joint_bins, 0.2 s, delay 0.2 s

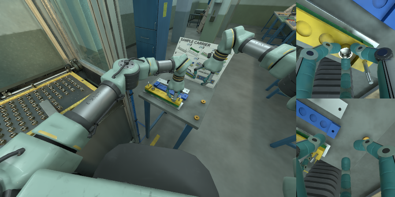R joints 100 32 -97 61 -110 104 -65, 641 -249 160, 6 13 -99, -48 -86 -15, 48, tips 0 -47 147, 21 12 146, -21 13 146. L joints 92 -8 -100 51 -113 99 -30, 572 -90 56, 0 0 -100, 52 -85 0, 20, tips 0 18 146, 16 -9 146, -16 -9 146. Torso joints 398. Base. Head 8 47. Camera 107 9 532, 67 10 -74, 14 -99 0

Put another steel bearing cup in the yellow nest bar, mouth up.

128 128 128 128 128 128 128 86 128 128 128 128 128 128 128 128 128 128 128 128 128 128 128 128 51 128 129 128 129 127 128 127 127 128 128 128 128 128 128 128
